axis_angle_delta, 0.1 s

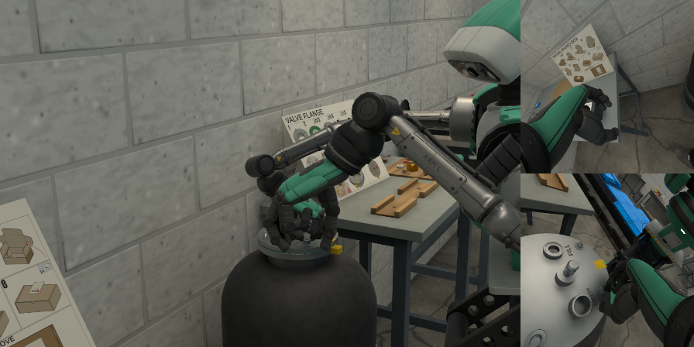R 472 -82 34, -1 -1 -100, -94 -34 1, 5, tips 17 33 106, 18 60 108, 6 45 63, -10 42 56, -22 42 51. L 339 400 231, 0 -1 -100, -99 -17 1, 44, tips 15 -17 125, 24 -76 125, 6 -77 125, -10 -40 66, -22 -39 60. Base. Camera 100 1230 567, 34 -91 -26, -94 -34 -3

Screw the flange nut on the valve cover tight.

right position: 0.1 -0.1 0.0; rotation: -0.01 0.00 1.00 5.9; gripper: 0.3; thumb: 0.0 0.0 0.0; index: 0.0 -0.1 -0.1; middle: 0.0 -0.1 0.1; ring: 0.0 0.0 0.0; little: 0.0 0.0 0.0
left position: 0.0 -0.1 0.0; gripper: 4.4; thumb: 0.0 0.0 0.0; ring: 0.0 0.0 0.0; little: 0.0 0.0 -0.1
base: 0.0 0.0 0.0
